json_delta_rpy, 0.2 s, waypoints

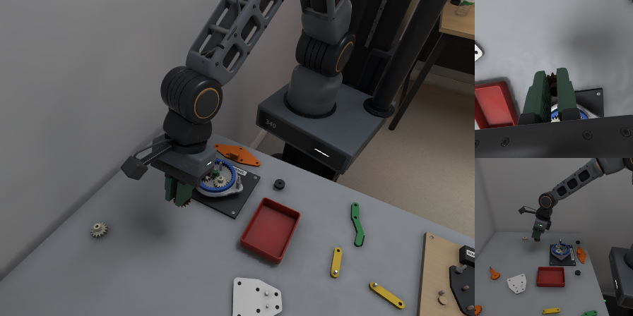R 577 13 127, 33 7 -94, 22 -98 0, 11. Base. Camera 758 279 566, -54 -41 -74, -65 76 5

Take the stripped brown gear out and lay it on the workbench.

{"arm": {"position": {"x": 53.0, "y": 12.0, "z": -13.1}, "rotation": {"roll": 0.1, "pitch": -0.4, "yaw": 0.0}, "grip": 0.02}, "base": {"forward": 0.2, "left": 0.0, "turn_left": 0.0}}
